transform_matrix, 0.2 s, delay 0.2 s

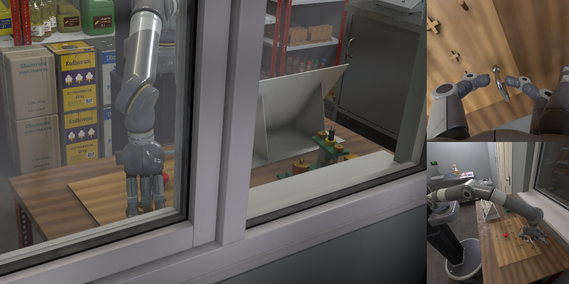R 710 -386 882, 9 7 -99, 89 -46 5, 27, tips 0 -27 157, 30 124 157, 0 23 160, -30 124 157. Base. Camera 1800 -945 1641, -75 51 -43, 54 84 6
matrix: 0.451 0.888 0.090 0.710 0.886 -0.457 0.073 -0.386 0.106 0.046 -0.993 0.882; gripper: 0.027; thumb: 0.000 -0.027 0.157; index: 0.030 0.124 0.157; middle: 0.000 0.023 0.160; ring: -0.030 0.124 0.157
base: 0.000 0.000 0.000

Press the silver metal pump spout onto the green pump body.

matrix: 0.473 0.876 0.094 0.710 0.873 -0.480 0.080 -0.386 0.115 0.044 -0.992 0.862; gripper: 0.019; thumb: 0.000 -0.026 0.158; index: 0.030 0.125 0.157; middle: 0.000 0.024 0.160; ring: -0.030 0.125 0.156
